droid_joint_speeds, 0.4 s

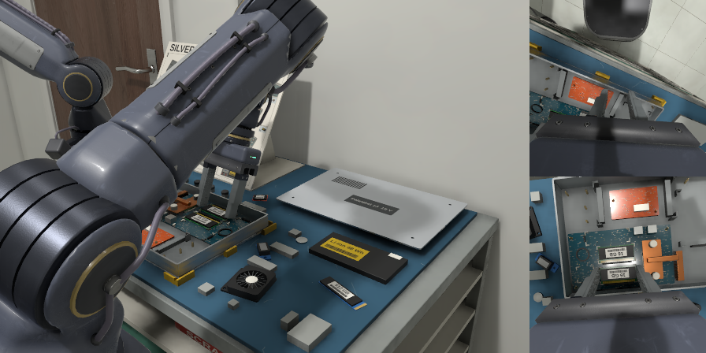R joints 8 60 26 69 -29 80 -134, 517 -116 38, -35 15 -92, 35 94 2, 65. L joints -7 43 28 110 -47 53 -114, 388 28 62, 0 0 -100, 1 100 0, 36. Torso joints 530. Base. Camera -199 -491 431, 86 33 -39, 36 -93 -2

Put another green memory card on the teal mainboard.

[-0.01, -0.01, 0.00, -0.01, 0.00, 0.02, 0.00, 0.27, 0.00, 0.00, 0.00, 0.00, 0.00, 0.00, 0.00, 0.68, 0.000, 0.000, 0.000, 0.000]
